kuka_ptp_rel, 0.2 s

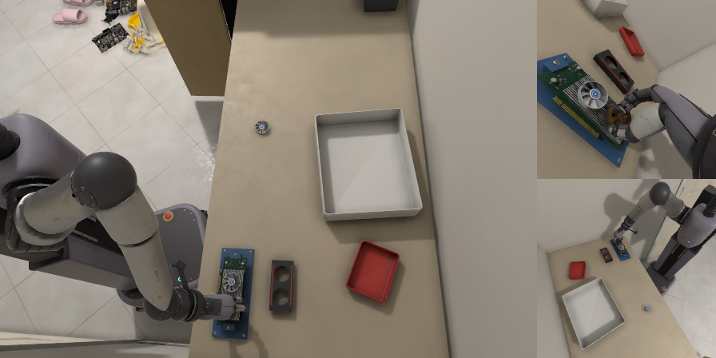R joints 130 6 -46 131 -49 48 44, 355 -387 56, 0 0 -100, 94 -35 0, 37, tips 13 15 104, 20 64 105, 6 65 105, -8 34 51. Torso joints 744. Base. Camera 520 -501 948, 2 41 -91, 95 -29 -10

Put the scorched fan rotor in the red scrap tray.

PTP_REL {A1 3.50, A2 -1.27, A3 -1.33, A4 0.87, A5 -3.61, A6 -1.80, A7 2.35}
GRIP(21.7)
SET_ring({ring_x 0.0, ring_y 0.0, ring_z -1.1})
